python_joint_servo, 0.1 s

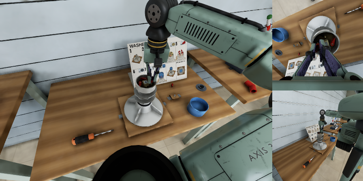R joints 73 113 -69 116 120 -97 49, 609 -55 269, 0 0 -100, -1 100 0, 10. Torso joints 600. Base. Head 2 49. Camera 234 2 607, 66 2 -75, 3 -100 0
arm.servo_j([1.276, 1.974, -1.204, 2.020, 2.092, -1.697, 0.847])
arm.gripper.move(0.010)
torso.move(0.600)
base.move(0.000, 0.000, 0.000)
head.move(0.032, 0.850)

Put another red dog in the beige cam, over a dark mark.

arm.servo_j([1.274, 1.968, -1.211, 2.024, 2.083, -1.692, 0.845])
arm.gripper.move(0.007)
